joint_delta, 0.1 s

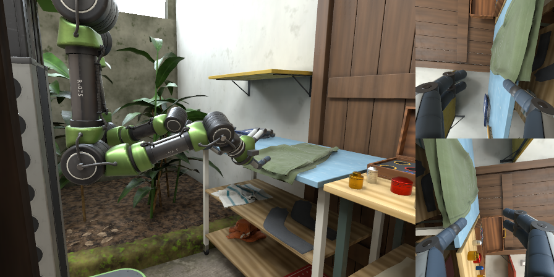R joints 16 -10 119 25 -68 -33, 589 -246 900, 96 28 -4, 4 1 100, 63, tips 0 -41 145, 12 40 147, -12 40 147. L joints -42 -2 111 -29 -70 39, 567 -36 898, 100 -7 -4, -4 0 -100, 64, tips 0 41 145, 12 -39 146, -12 -40 146. Torso joints 538. Base. Camera 84 -906 1073, 40 90 -18, 92 -40 0

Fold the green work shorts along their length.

R501498492504511494501t500499500i500500500m500500500 L501498492498510505501t500500500i500500500m500500500 B500500500
